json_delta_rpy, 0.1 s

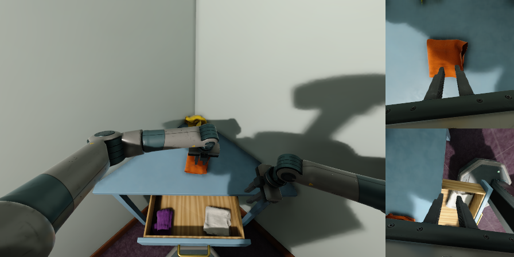R 383 -243 872, 0 24 -97, -100 2 0, 34. L 549 -39 869, 14 7 -99, -2 -100 -8, 28. Base. Head 0 49. Camera 134 -3 1596, 66 0 -75, 0 -100 0

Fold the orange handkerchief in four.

{"left": {"rotation": {"roll": 0.0, "pitch": 0.0, "yaw": 0.5}}}
